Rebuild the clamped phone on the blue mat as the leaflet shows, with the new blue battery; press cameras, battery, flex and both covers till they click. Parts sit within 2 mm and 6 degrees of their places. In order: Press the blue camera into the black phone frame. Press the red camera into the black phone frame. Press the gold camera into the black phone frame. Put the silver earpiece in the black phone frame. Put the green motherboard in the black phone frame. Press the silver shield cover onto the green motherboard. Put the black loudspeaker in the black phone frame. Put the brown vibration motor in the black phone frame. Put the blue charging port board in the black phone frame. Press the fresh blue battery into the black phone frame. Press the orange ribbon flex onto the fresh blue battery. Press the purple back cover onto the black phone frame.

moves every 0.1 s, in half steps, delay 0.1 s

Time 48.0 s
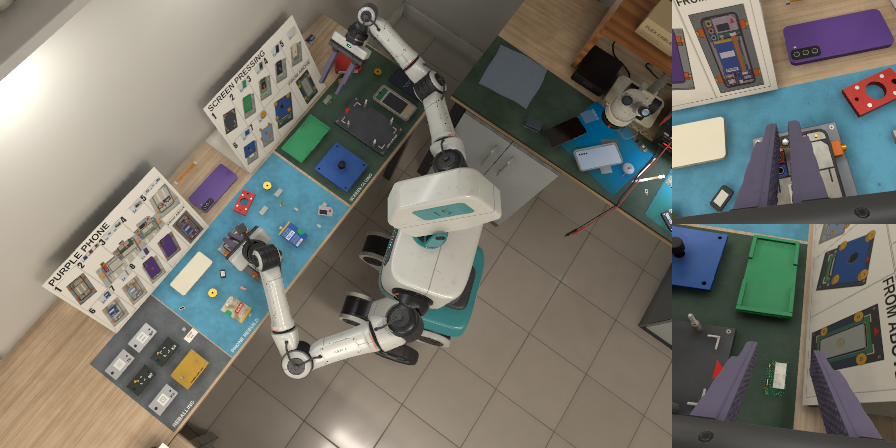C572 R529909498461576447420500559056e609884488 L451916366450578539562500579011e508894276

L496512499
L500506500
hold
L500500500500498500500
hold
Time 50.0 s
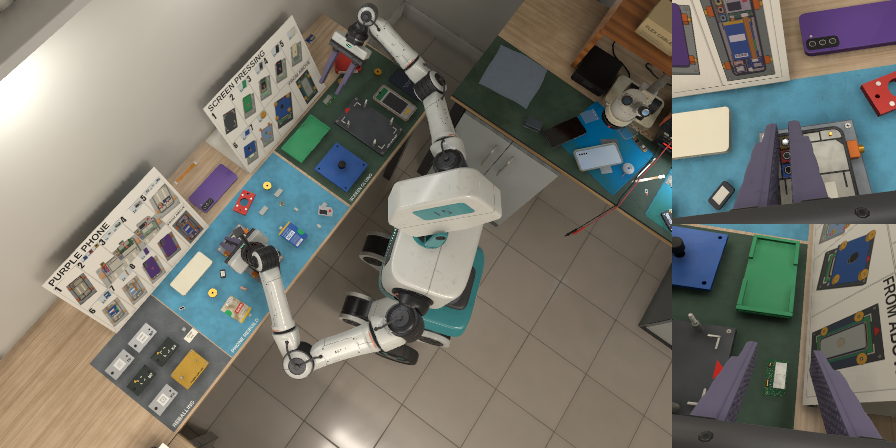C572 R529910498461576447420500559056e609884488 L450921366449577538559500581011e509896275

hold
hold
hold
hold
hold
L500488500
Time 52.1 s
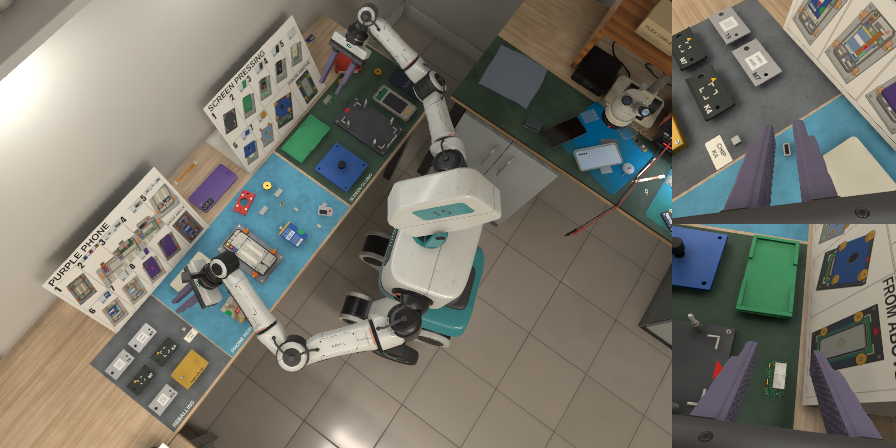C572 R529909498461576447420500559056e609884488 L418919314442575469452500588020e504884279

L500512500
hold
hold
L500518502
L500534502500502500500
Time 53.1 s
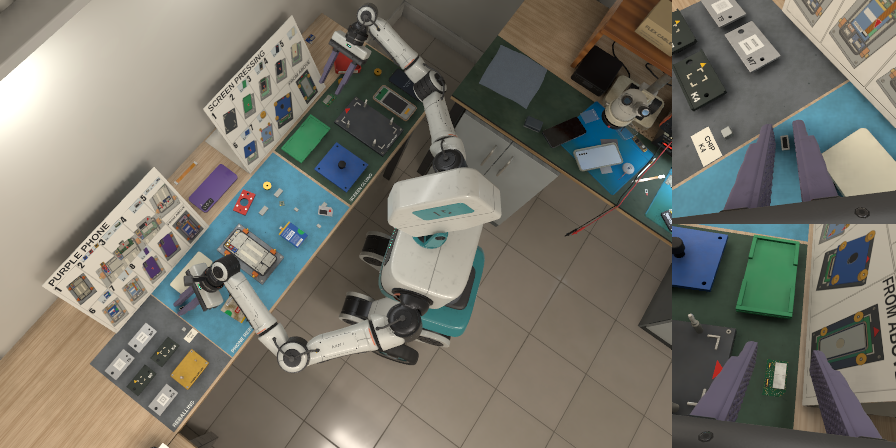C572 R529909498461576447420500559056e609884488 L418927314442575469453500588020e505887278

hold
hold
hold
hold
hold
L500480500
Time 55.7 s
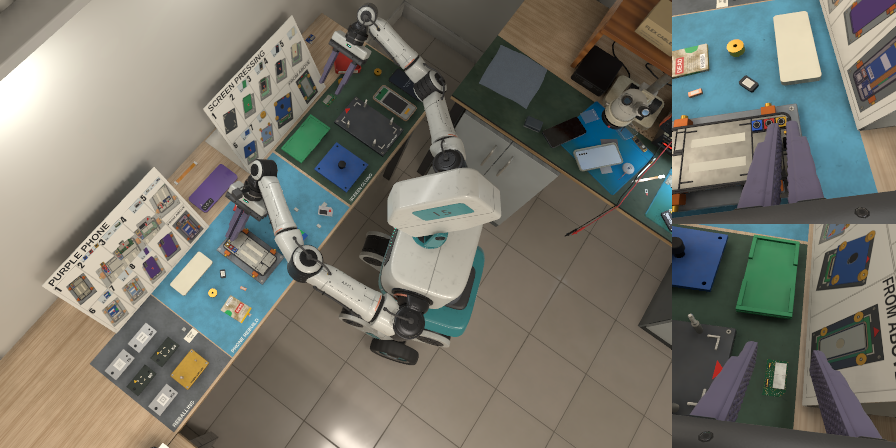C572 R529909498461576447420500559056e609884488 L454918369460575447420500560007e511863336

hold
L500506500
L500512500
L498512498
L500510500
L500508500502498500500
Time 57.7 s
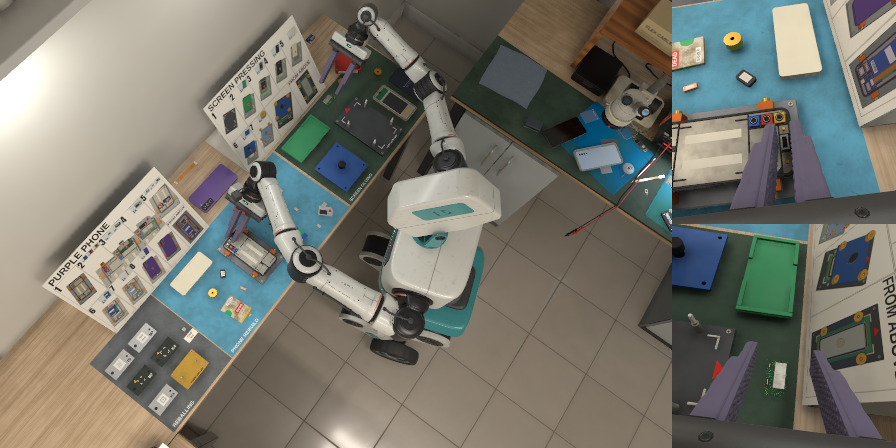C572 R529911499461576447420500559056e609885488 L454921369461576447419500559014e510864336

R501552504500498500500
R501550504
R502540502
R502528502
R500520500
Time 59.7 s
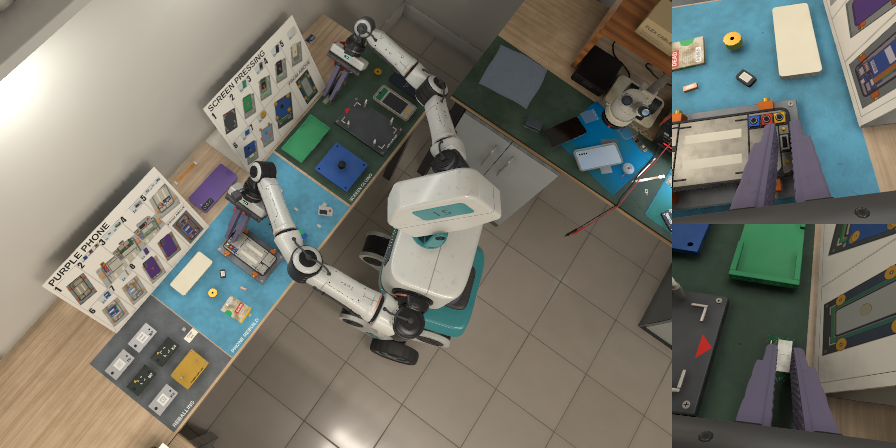C572 R530926500462575447419500559015e611889487 L454921369461576447419500559014e510864335

R494430485 L508464501500508502540
R485432469 L517470509500518500540e490468474
R469446444 L528476515498532498540e490450462
R457464420 L542484517499544496521e490442454
R446482399 L553494519497554495500e489452443
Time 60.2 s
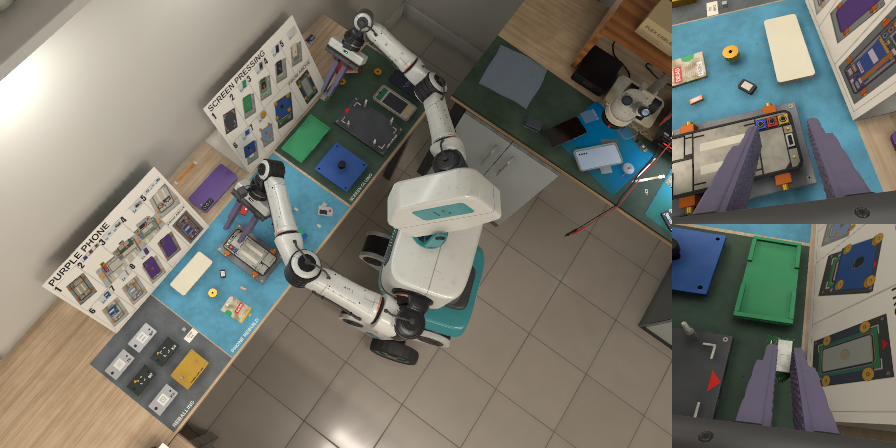C572 R525910490462576447419500559015e609886488 L459913371452575455432500573053e508853327

R438494388 L561500525497562495500e489466443
R437500384 L564502527497566495500e491474448
R437500384e454528484 L566500528495566495500
R437498384 L566500530494566497500
R437498384 L566502530494566497500
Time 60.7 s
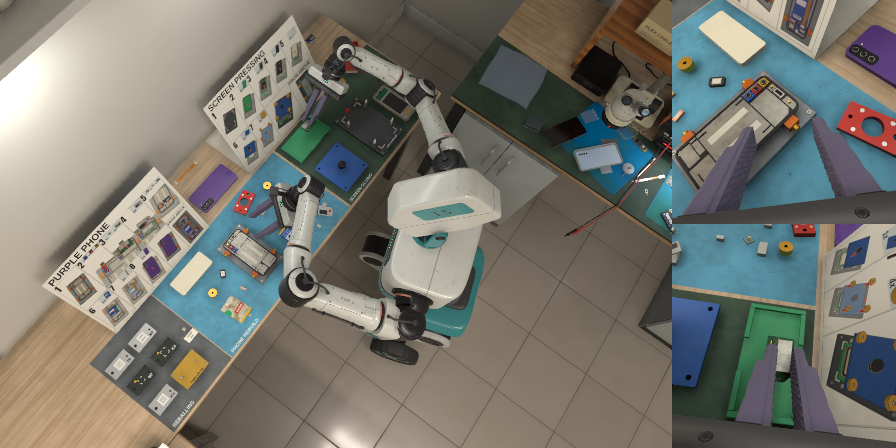C572 R508909459462576447419500559015e598893484 L476913378436576487486505599059e506846313

R437500386 L566500528494566497500
R435500385 L568500528494566497500e491504456
R435500383 L568502528496566499500e493506456
R437500384 L568502528496566499500
R437498384 L569500526496566501500
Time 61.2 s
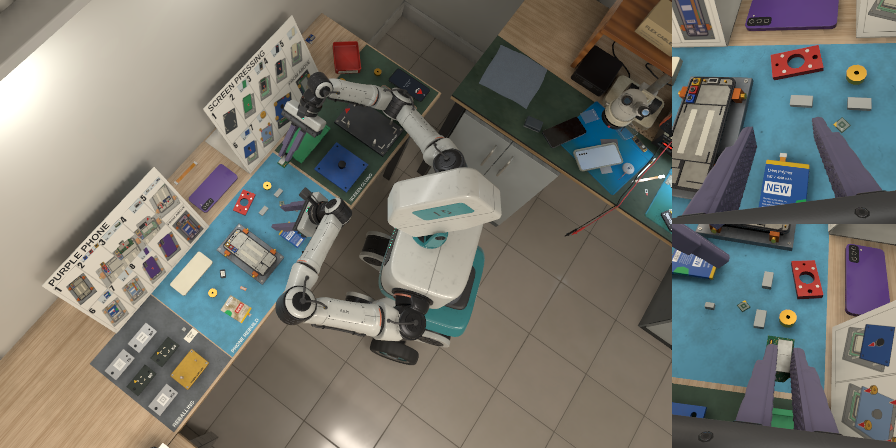C572 R490909426462576447419501558015e577895474 L495913385440576524548510587059e505845301

R437498386500502502500 L571500526496566501500
R437500384 L571502526496566501500
R437500386 L571500526495566503500e498504463
R437500386 L571500524497566504500e501502468
R436500388 L571502522497566504500e501506472
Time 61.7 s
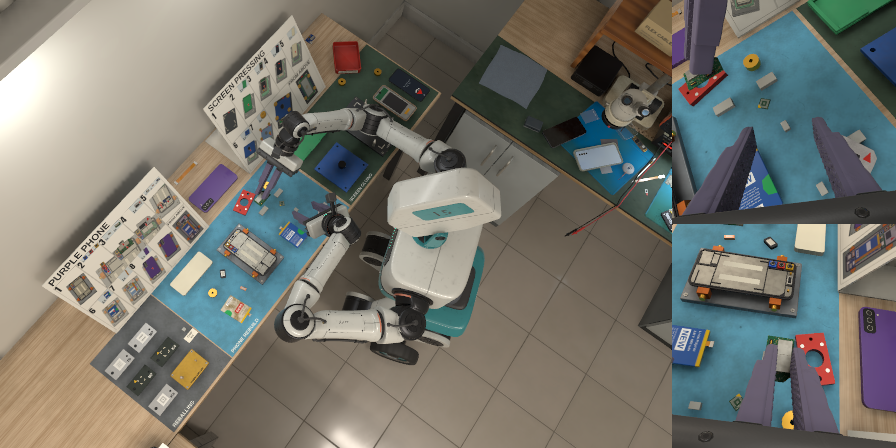C572 R473908394462576447419500559015e557892456 L514913393463577553590516541059e504846291

R443508397 L564508519498560502500e500510478
R452518413 L554514517500552502500e498514486
R464530439 L538522513500538502500
R476536463 L525528506500522502500
R489534484 L513526504500510500500
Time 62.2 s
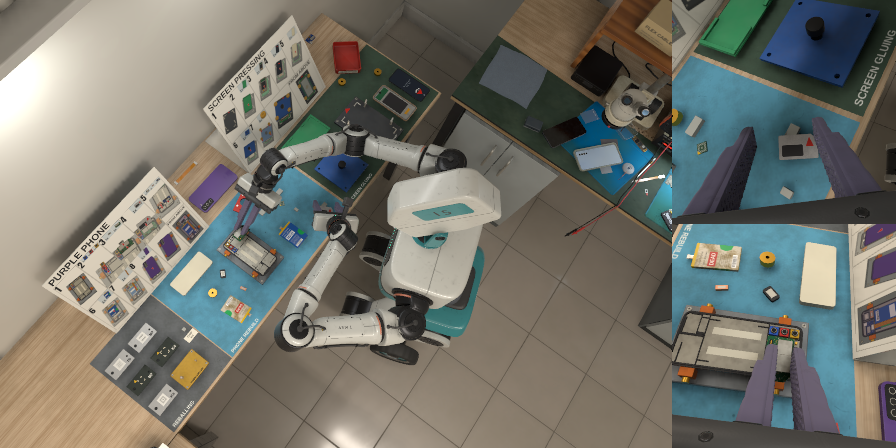C572 R460913370462576447419500559015e547891439 L529917397488577563598519496059e504850289

R496524497 L504520501
R500514502 L500510500
hold
hold
hold
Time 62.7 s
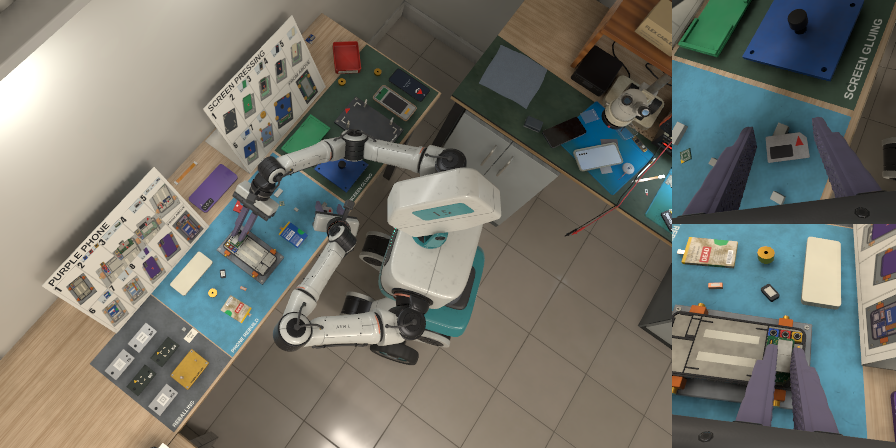C572 R459918369461575447419500559015e548892438 L530920397490577563598518493059e503852289

R500506500
R500512500
R500514500
R500510500
R500506500
R500504500
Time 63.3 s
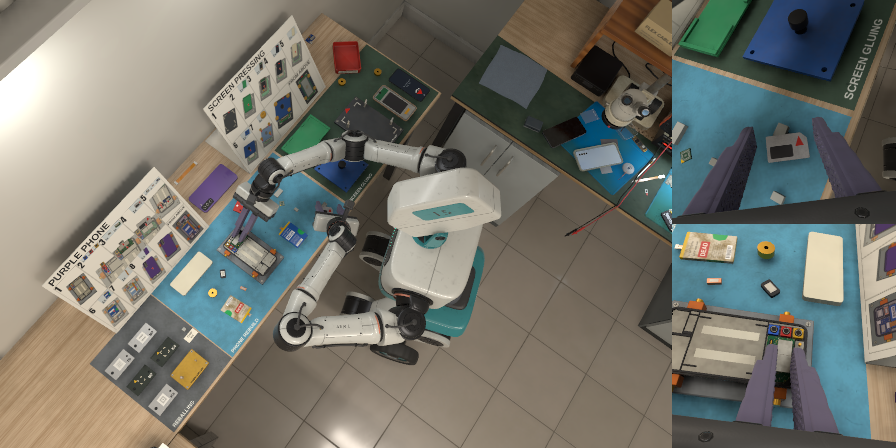C572 R459920369461575447419500559015e548894438 L530920398490577563598518493059e503852289

hold
R500502500
hold
hold
R500502500500500500510
R500502500500500500506
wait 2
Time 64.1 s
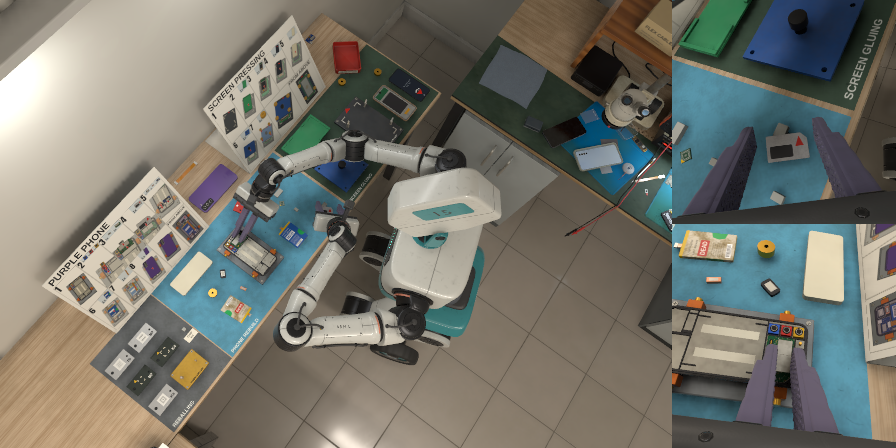C572 R459921369461575447420499559021e548894439 L530920398490577563598518493059e503852289

hold
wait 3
L496518501
L493534503
L495530503498502498500
L498518502
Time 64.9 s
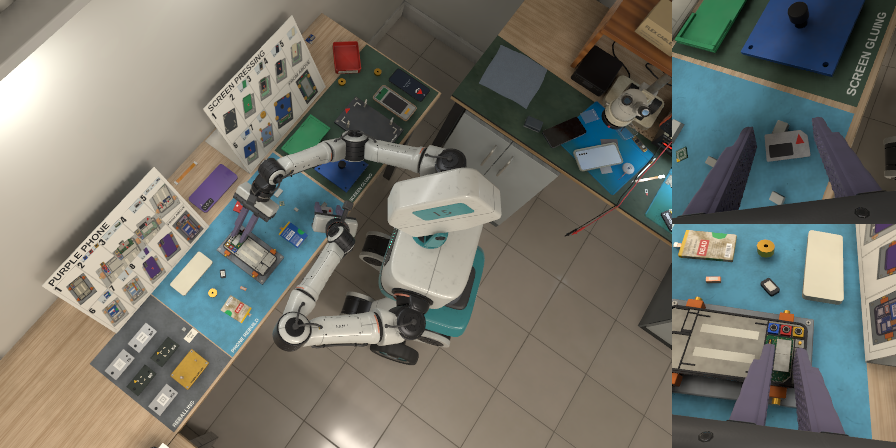C572 R459921369461575447419500559021e548894439 L529925398490577563598518493059e502856290

L498508500500500500500
hold
L500504500500500500477
hold
hold
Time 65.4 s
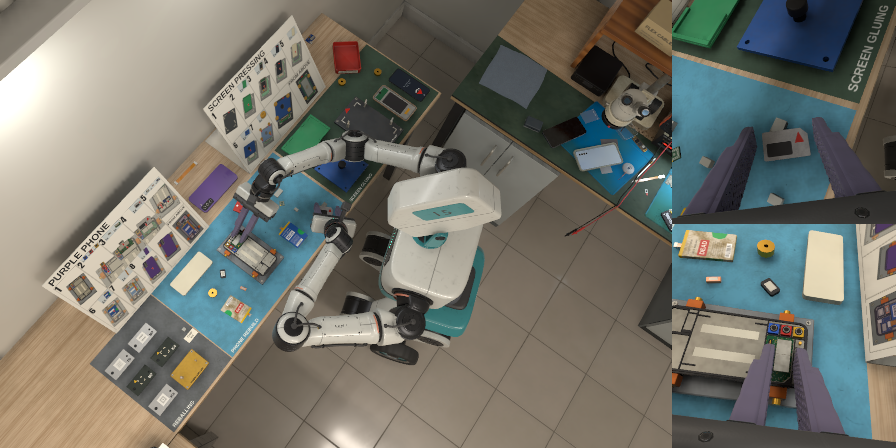C572 R459921369461575447419500559020e548894439 L529926398492577563598517492057e502857290

L498500502
hold
hold
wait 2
R500488500
R502476502500500500509 L500498500
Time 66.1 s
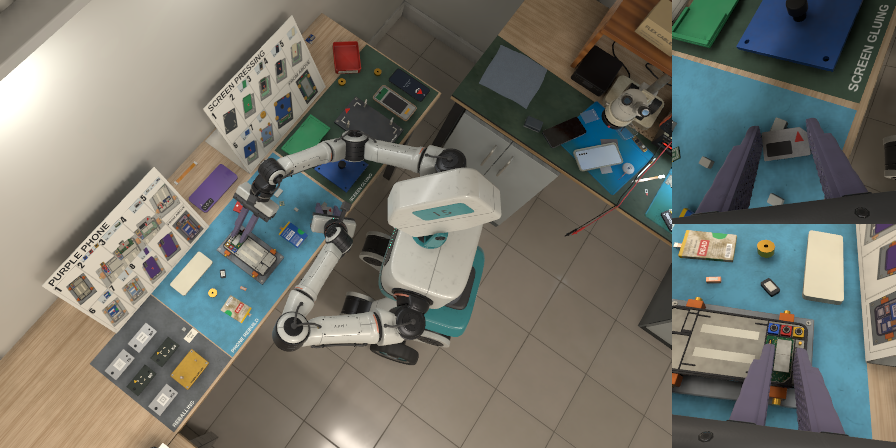C572 R459921369461575447419500559021e548894439 L529926398491577563598517492047e502857290

R510468510500504500500 L500482500e506478503
R522466526500508498500e510498524 L498462500500498500500
R539466545500514498500e523506545 L485452495498494500500
R554472564502522498500e538514563 L466452488498486498500
R570480579502528498500 L439460479497476495500
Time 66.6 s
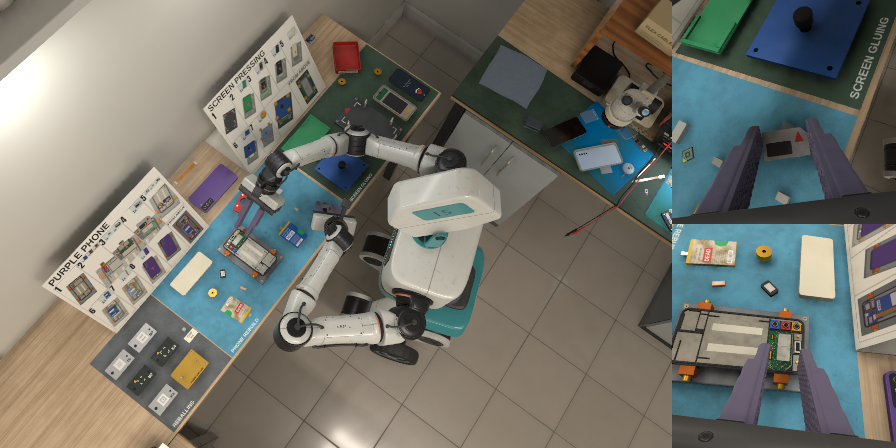C572 R466912376457576451425500566030e553894448 L526918397489577562598517496047e504849287

R578482589503530496500 L412474469497464495500
R581484593503530496500 L389488463497456493500
R582484591501530496500 L376498456495450491500e507500469
R575486582501528494500 L370502453496448489500e506498477
R565488572501524494500 L368500453498446489500e503502482
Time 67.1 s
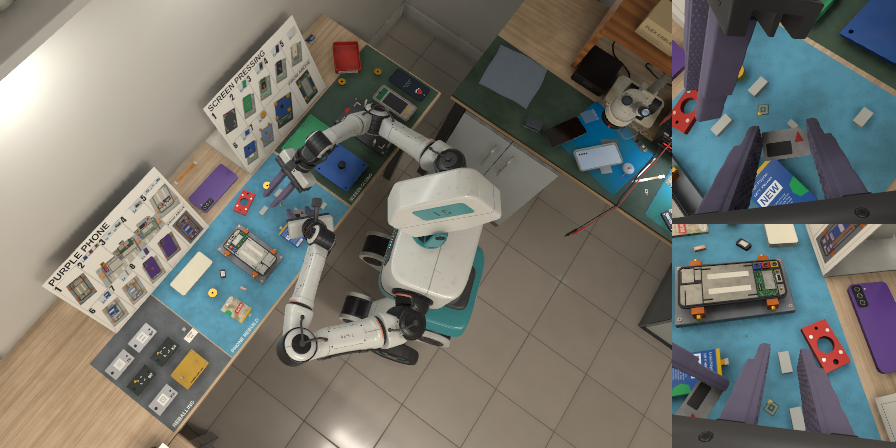C572 R487907400446577466447500585030e570896468 L498913387473581552594510533047e506848278

R546492553501518496500 L370500451500446490500e502504490
R529496533501512496500 L372502452501448492500e501506496
R514498515 L384506456501452492500e497506504
L401510463501460492500
L429514474501470496500
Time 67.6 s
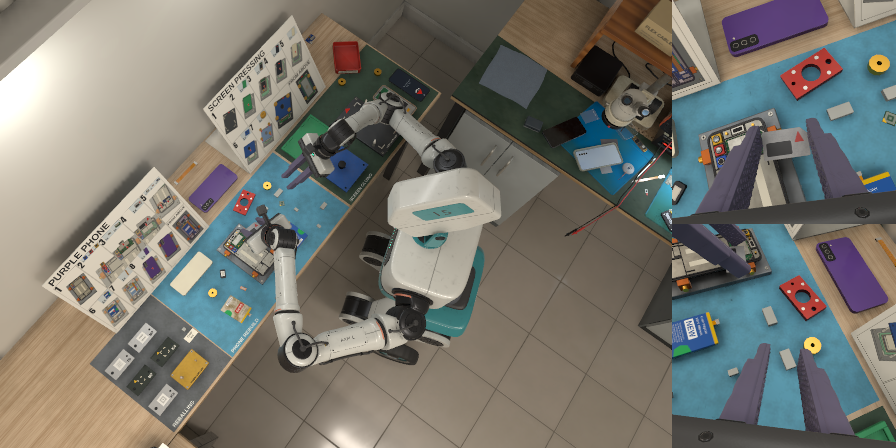C572 R497905411444579474457500590030e576895473 L464914375460584536569501573047e506850277

R500500500 L456516484502482500500
L479516492502492500500
L494512497500498500500
L500506500
hold
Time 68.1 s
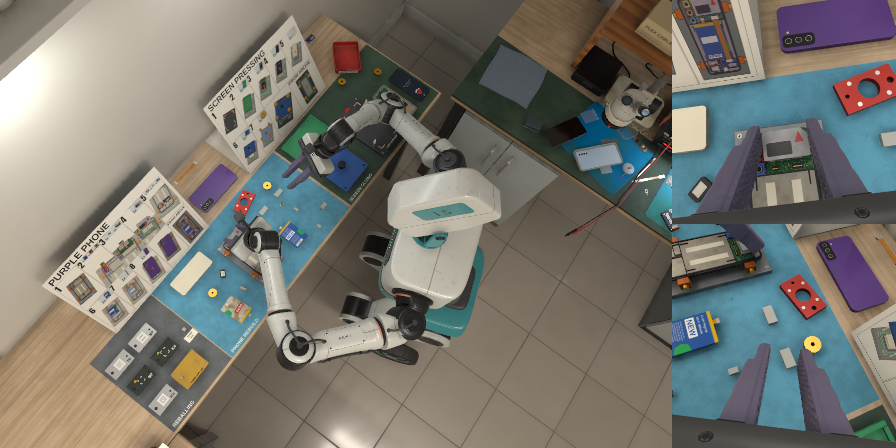C572 R497905411445579473457500590030e576895473 L456918371457584532559500580047e505852278

hold
hold
L500506500
L502512500
L502510500
L500506500
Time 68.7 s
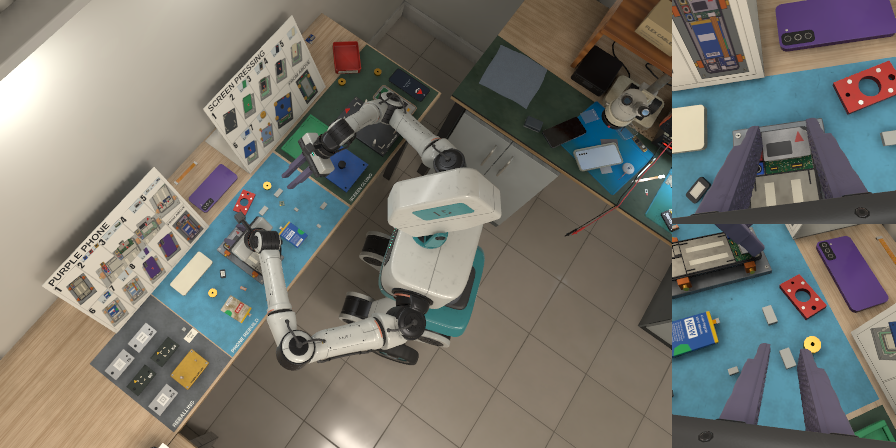C572 R497905411445579473457500590030e576895473 L456919372457584532560500580047e505853278

L500504500
L500504500500500500510
L500502500500500500506
hold
hold
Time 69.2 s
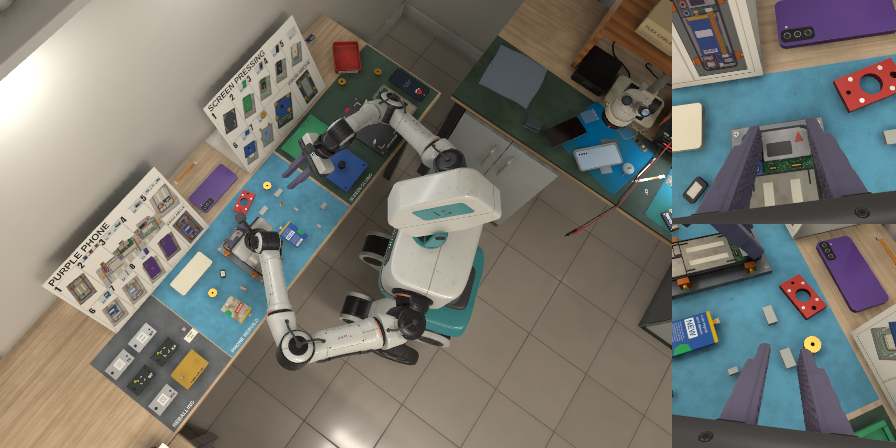C572 R497905411445579473457500590030e576895473 L456920371457584532560500580047e505853278

hold
hold
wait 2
L500494500
L500488498500500500460
L500490498500500500460
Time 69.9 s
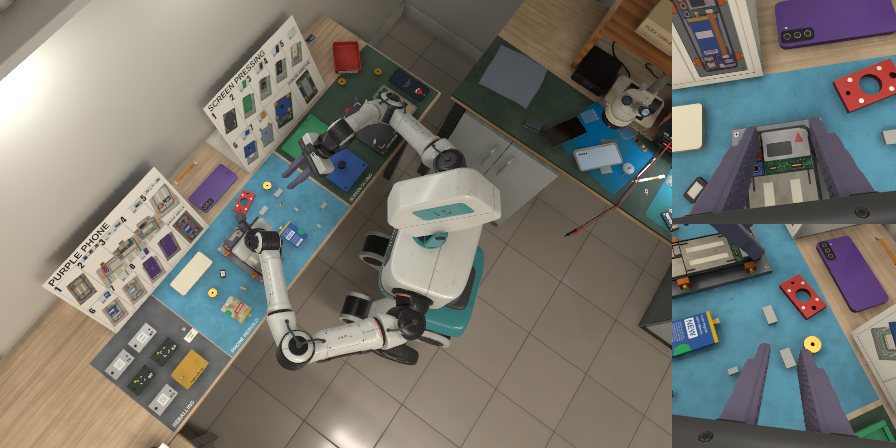C572 R497905411445579473457500590030e576895473 L456919371457584532560500580053e505853278

L500498500500500500460
L500500500
L500500500500500500460
L500500500500500500477
hold
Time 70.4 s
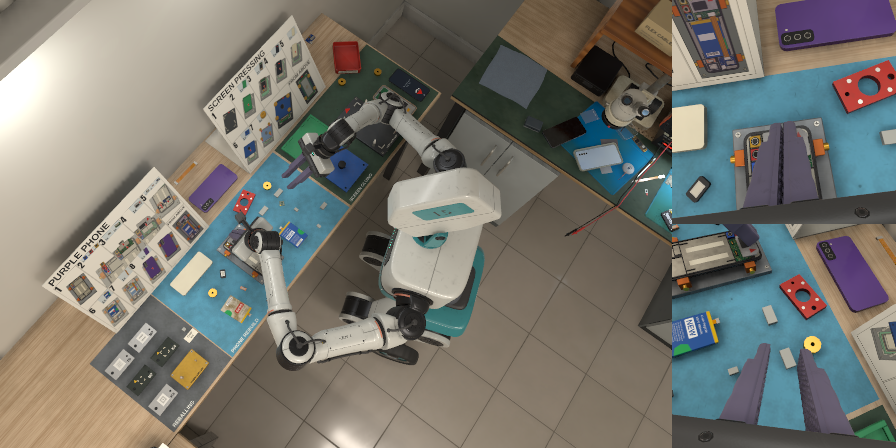C572 R497905411445579473457500590030e576895473 L456918371457584532560500580000e505853278

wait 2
L500504500
L500508500
L502514498498500498500
L503520496
L503530494496498497500
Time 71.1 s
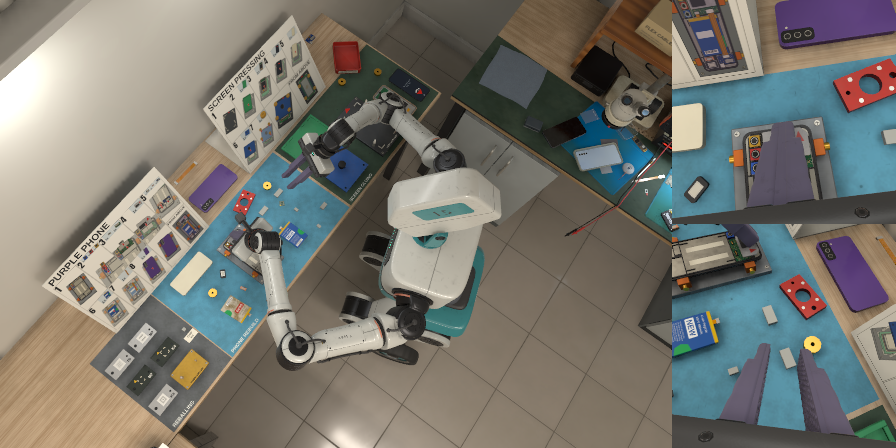C572 R497905411445579473457500590030e576895473 L456920371457585532560500580000e505853278

L506540491495498495500
L506542491
L505538493495500493500
L503518496497500495500
L500500500500500498500
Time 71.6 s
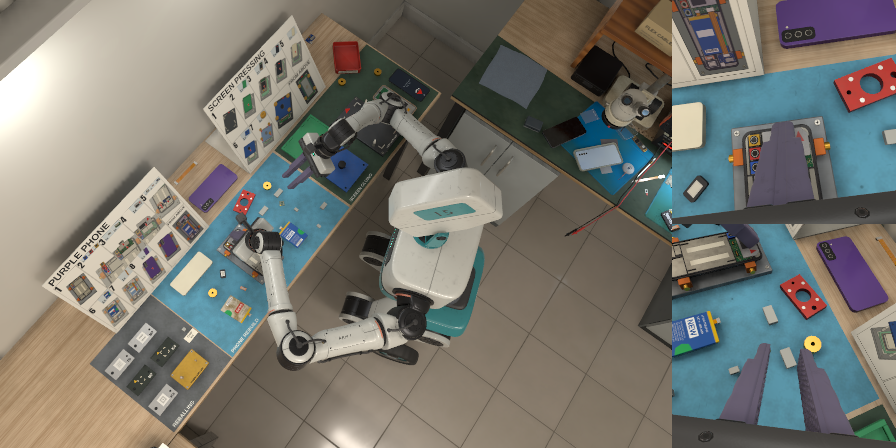C572 R497905411444579473457500590030e576895473 L456920371457584532559500581000e505854278

L500496500e502492500
hold
hold
L500498500
hold
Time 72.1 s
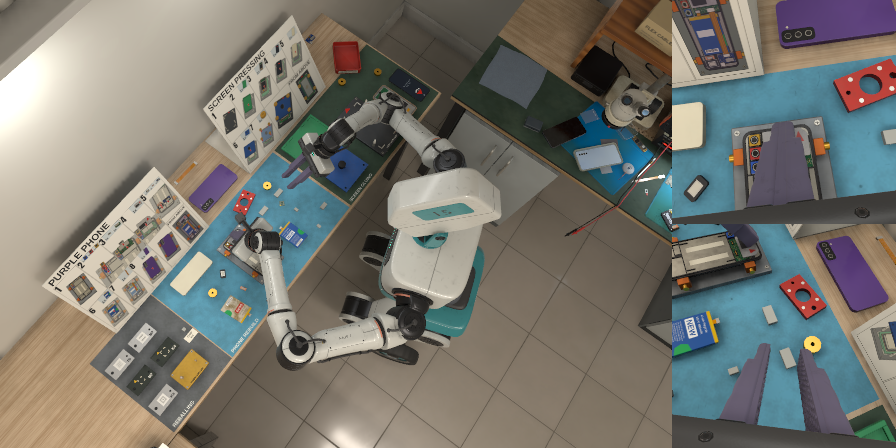C572 R497905411445579473457500590030e576895473 L456920371457585532559500581000e505853278

hold
L500490500
L498482500500500502538
L496478489500492502500
L492478476502482502500
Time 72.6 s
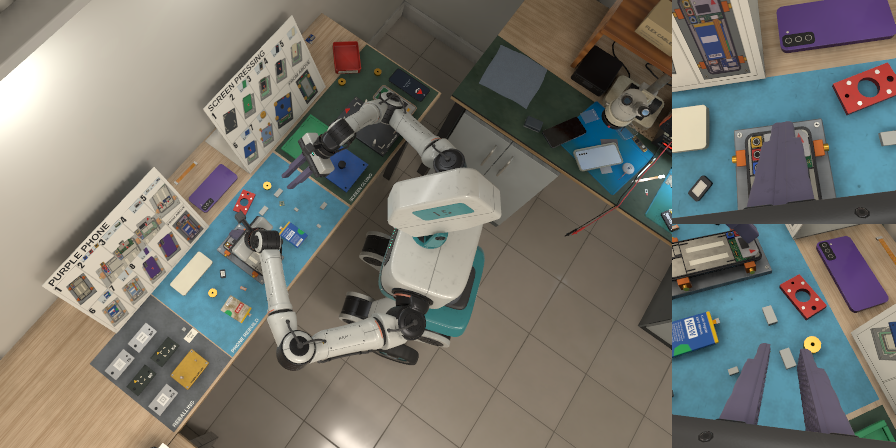C572 R497905411445579473457500590030e576895473 L456916370456584531557500582000e506851278

L485482459503468505500
L480488440503454507500
L474494427503442509500
L473498418502436511500e504486501
L475506423500440510500
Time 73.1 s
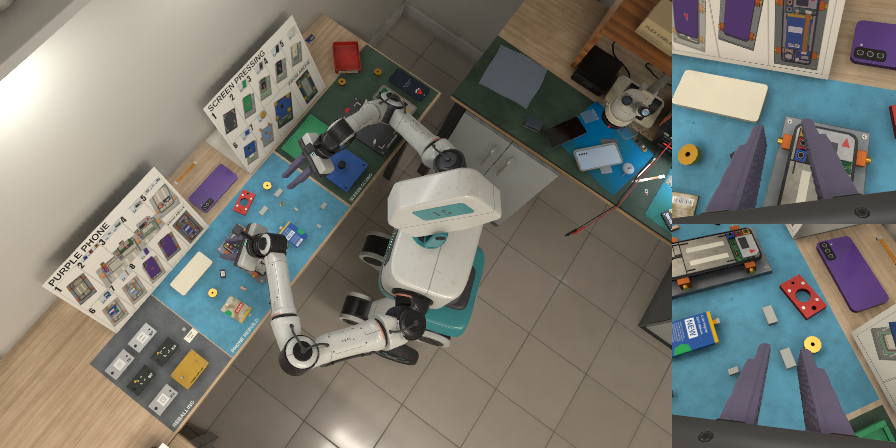C572 R497905411445579473457500590030e576895473 L450913353441580509515500599038e507848275

L479514433501448508500
L486526451499460506500
L491530470499476504500
L494526487500488502500
L499522496
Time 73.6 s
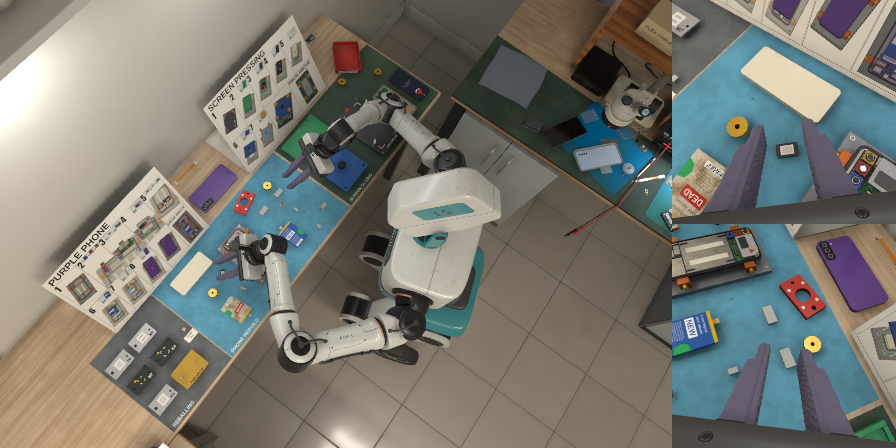C572 R497905411445579473457500590030e576895473 L446919342437577490483500599038e506851277

L500512500
hold
hold
L502518502
L502534502
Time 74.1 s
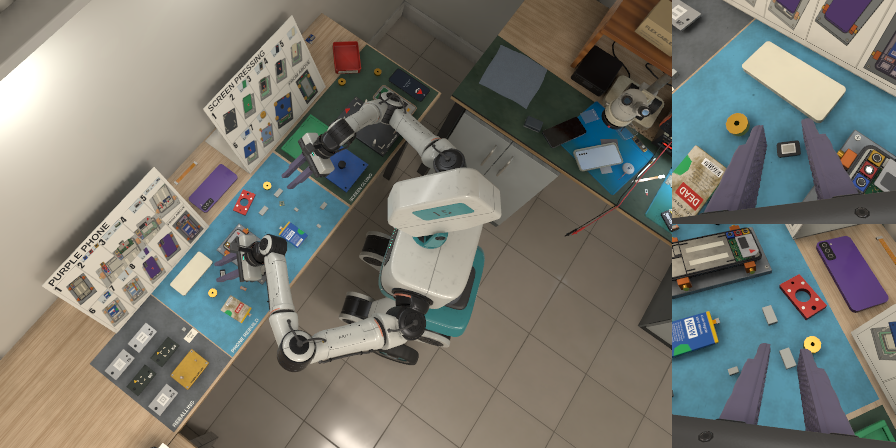C572 R497905411445579473457500590030e576895473 L446922342437577489483500599038e505852278

L500530502
L500516502
L500508500
hold
L500500500
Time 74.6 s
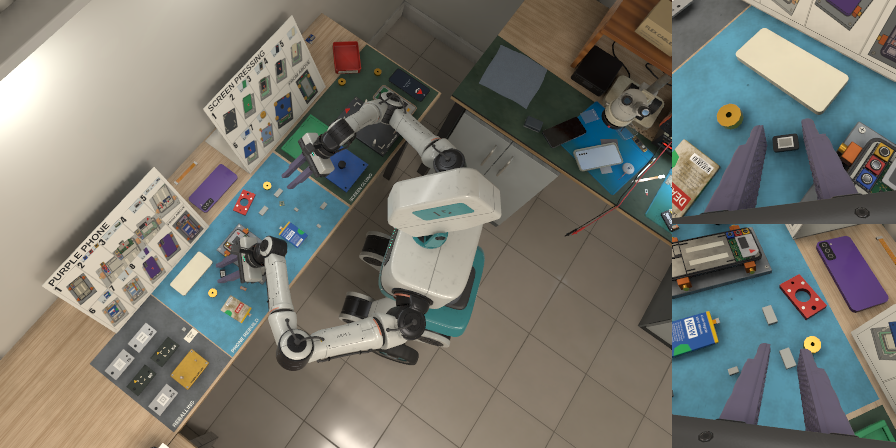C572 R497905411445579473457500590030e576895473 L446927342437577489483500599038e505854278

L500500500500502500477
hold
hold
hold
hold
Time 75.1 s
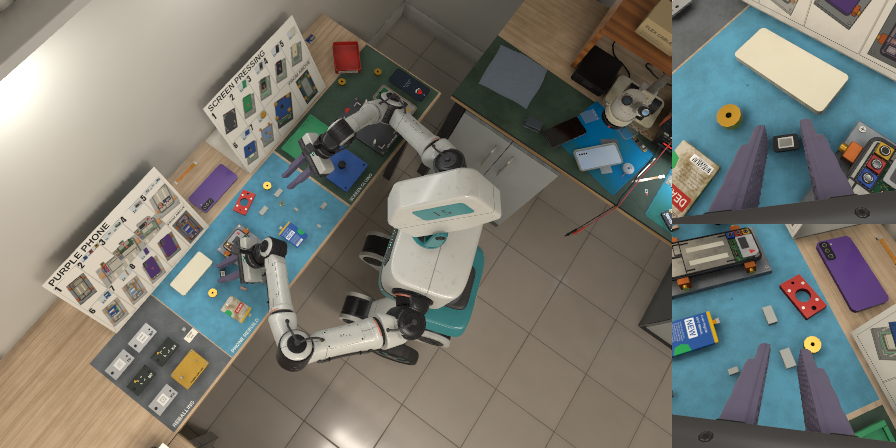C572 R497905411445579473457500590030e576895473 L446927342437577490484500599026e505854278

hold
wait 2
L500480500
L502458500e507476497
L512448502500508500500e513468486
L524450504500518500500
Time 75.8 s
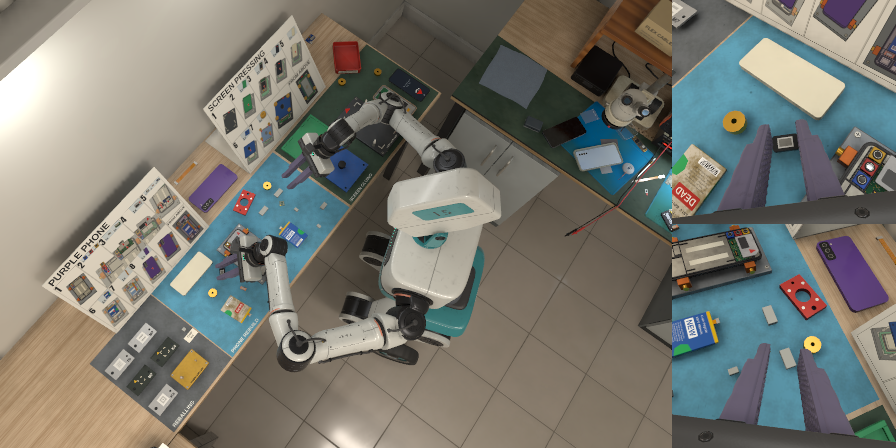C572 R497905411445579473457500590030e576895473 L447919342436577491487500599026e506850276

R500500500 L544460505500532500500
L561472509500544500500
L577486511500556500500
L587498513500564498500
L583506512500560498500
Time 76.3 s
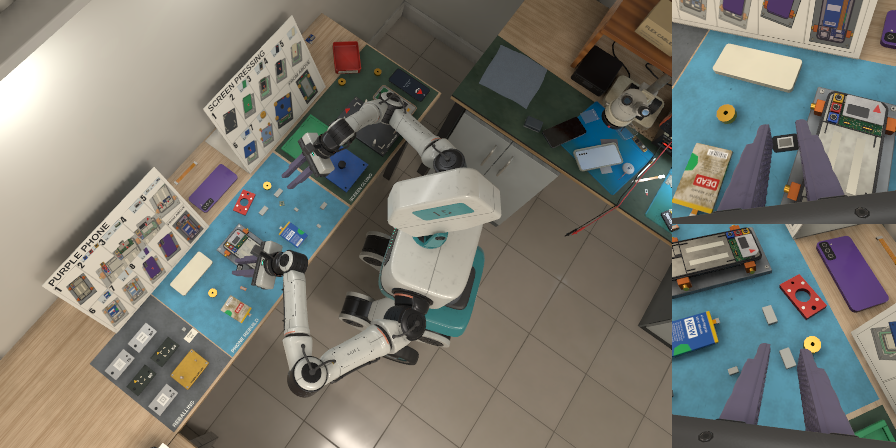C572 R497905411445579473457501590030e576895473 L465913345439576520531500595026e515850257

L573512511500552500500e539520440
L554518507500538500500
L534520504500524498500
L516518503498512498500
L504514501
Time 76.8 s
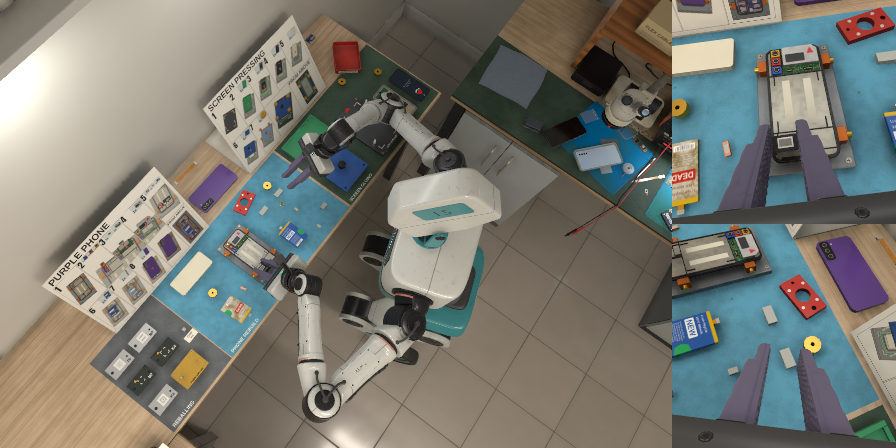C572 R497905411445579473457500590030e576895473 L478917346448577538559500581026e522855247

L500508500
hold
hold
L500506500
L500512500
L500512500
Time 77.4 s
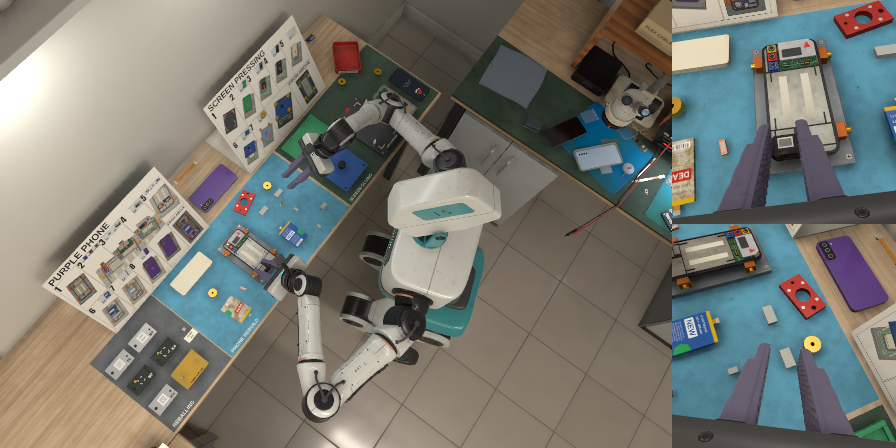C572 R497905411445579473457500590030e576895473 L478919346448577538559500581026e521856247

L500510500
L500508500
hold
L500502500
hold
hold
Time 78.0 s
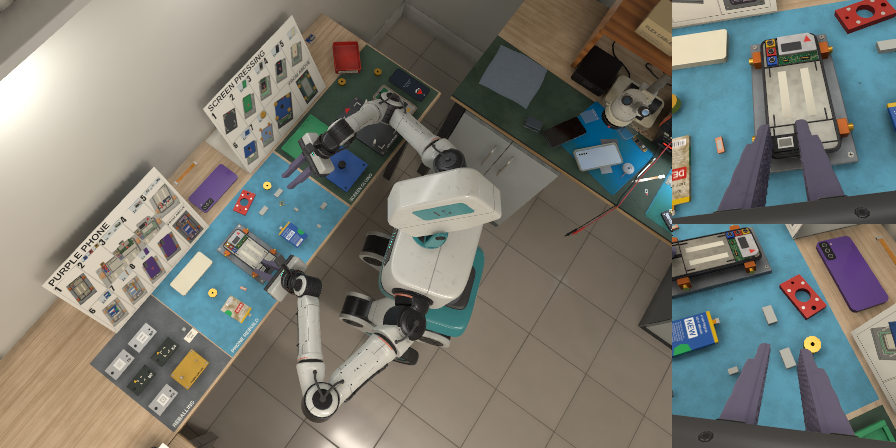C572 R497905411445579473457500590030e576895473 L478921346448577538559500581026e521856247

L500502500500502500510
L500502500500502500506
hold
hold
hold
hold
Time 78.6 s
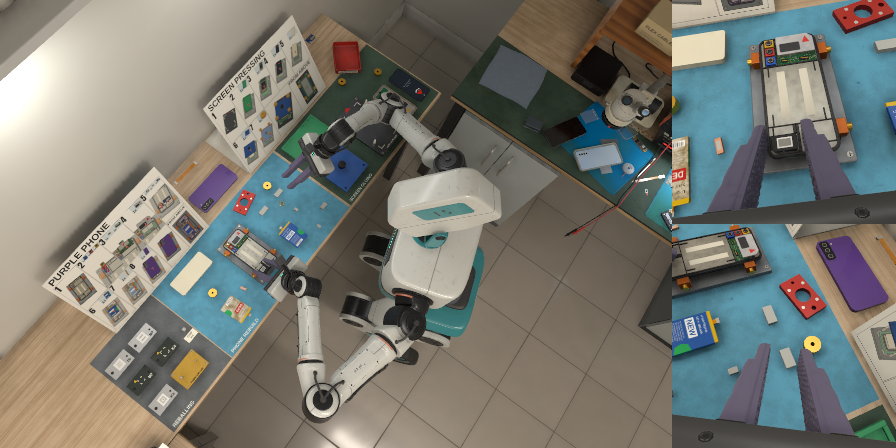C572 R497905411445579473457500590030e576895473 L478921346448577538560500580032e521857247

hold
hold
L500490500
L500478500
L496470499500508500500
L493470495500518498500
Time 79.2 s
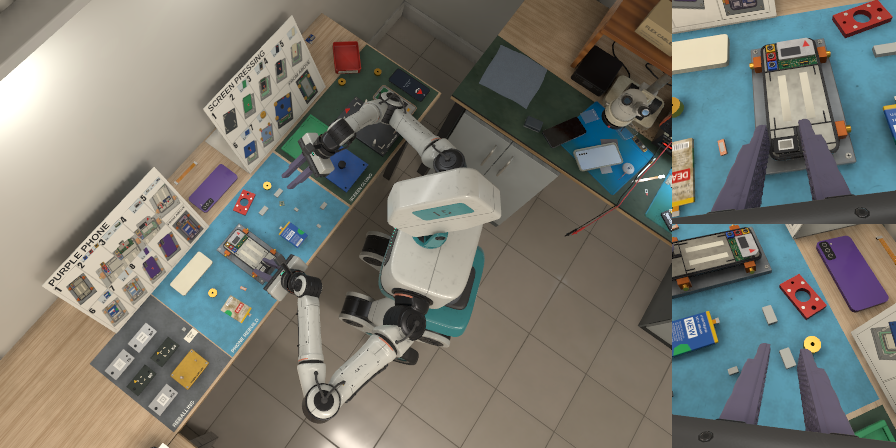C572 R497905411445579473457500590030e576895473 L478917346449577539562500579032e523856246

L488478488500532498500
L484486485498546500500
L483492483500554500500
L481496482500556500500
L481500480500558500500
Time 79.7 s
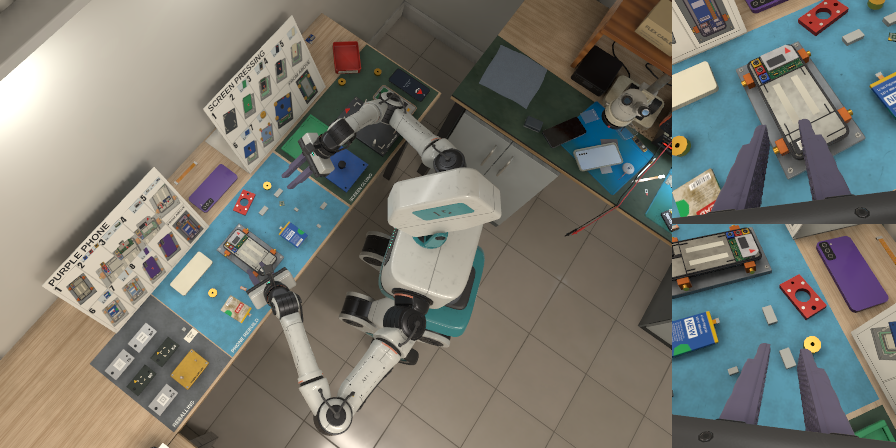C572 R497905411445579473457500590030e576895473 L474913342471577556588499547032e530860238

L481502480500560500500
L483502479498562502500
L481500479498566502500
L481502479500568500500
L483510479500562500500
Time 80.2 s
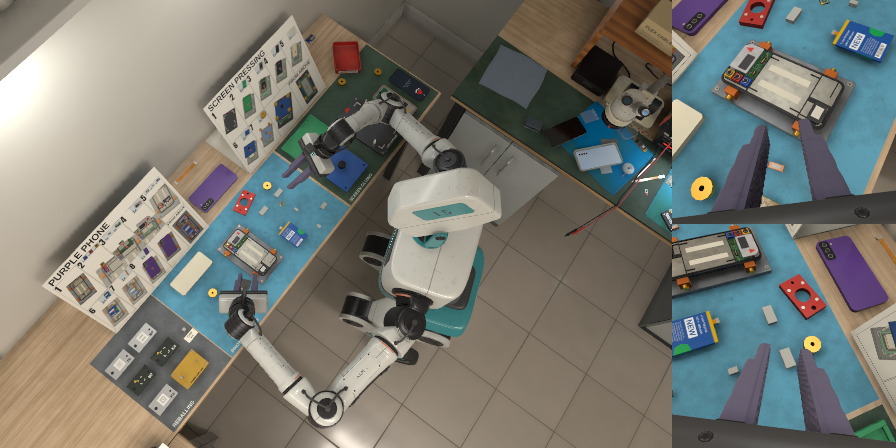C572 R497905411445579474457500590030e576895473 L468913336508578562599499489032e521862246

L485518481500548502500
L490526488500534502500
L493530493500520502500
L497528495
L498518498
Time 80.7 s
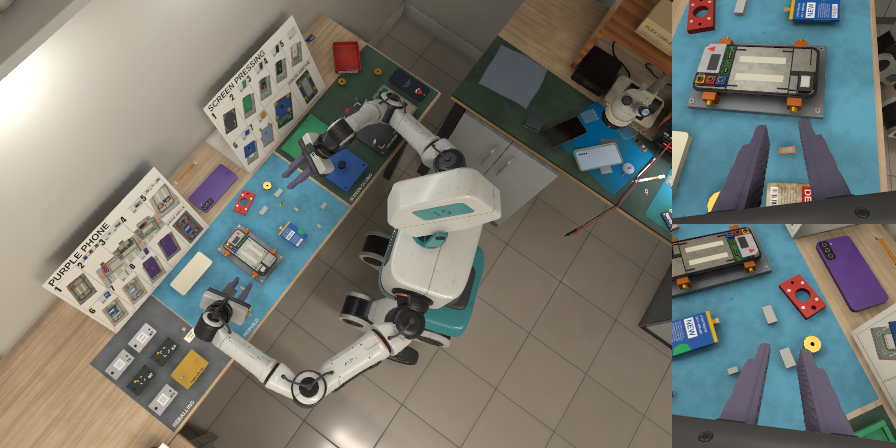C572 R497905411445579473457500590030e576895473 L466920333525578558592500461032e514864255

L500508500
hold
hold
hold
L498518500500504500500
L498534502
